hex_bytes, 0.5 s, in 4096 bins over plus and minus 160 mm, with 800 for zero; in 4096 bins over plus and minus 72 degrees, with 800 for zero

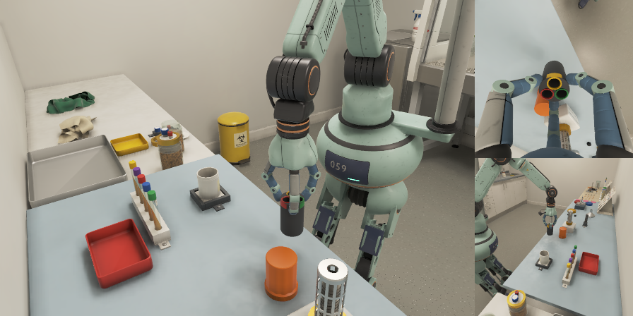R 90 423 606, 1 100 0, 84 -1 -55, 43, tips 0 -29 146, 26 15 146, -26 15 146. Base. Camera 554, -2 47 88, 100 5 0

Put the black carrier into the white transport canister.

87C56E7488037F8BEBCE4800800800800800800800800800800800800
